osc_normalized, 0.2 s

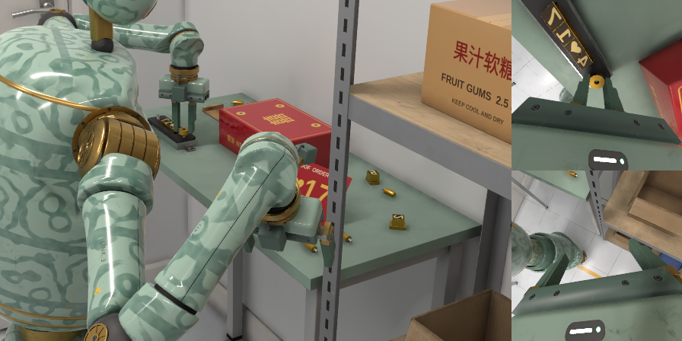R 324 -387 980, 32 43 -84, 80 -60 0, 110. L 367 467 850, -2 0 -100, 85 -52 -1, 25. Base. Camera -57 -1398 1581, 28 87 -40, 95 -30 2

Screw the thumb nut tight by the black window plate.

[0.000, 0.000, 0.000, 0.000, 0.000, 0.000, -1.00, 0.000, 0.000, 0.000, -0.007, -0.005, -0.650, 1.00, 0.000, 0.000, 0.000]
